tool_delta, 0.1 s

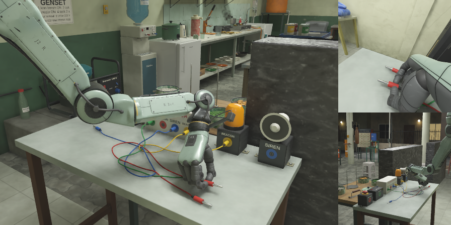R 110 512 746, 29 94 -20, -61 2 -79, 0, tips 23 41 127, 26 67 129, 8 52 85, -13 48 76. Base. Camera 524, 0 35 94, 100 0 0

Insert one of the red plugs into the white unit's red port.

R499497472508503492501t502518491i502484491m500500496r500500497 B500500500
